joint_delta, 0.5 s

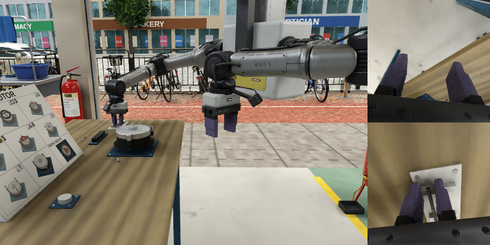R joints 53 73 -69 99 78 -77 150, 454 -478 29, 0 0 -100, 82 -58 0, 20. L joints 94 57 -97 128 90 -86 -14, 406 235 169, 0 0 -100, 100 9 0, 60. Torso joints 333. Base. Camera 886 799 399, -52 -81 -27, -84 54 -1

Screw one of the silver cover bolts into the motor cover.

R545446523464501433496520 L501501500498500499497500 B500500500
